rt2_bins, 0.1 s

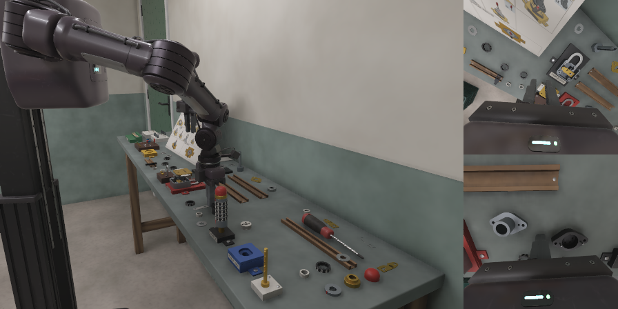R 443 -45 12, 1 0 -100, 41 -91 0, 0. L 381 361 172, 0 0 -100, 77 -64 0, 18. Base. Camera 409 -974 411, 10 96 -26, 99 -11 -1

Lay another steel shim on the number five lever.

0 118 123 128 128 128 128 255 128 128 128 128 128 128 213 128 128 128
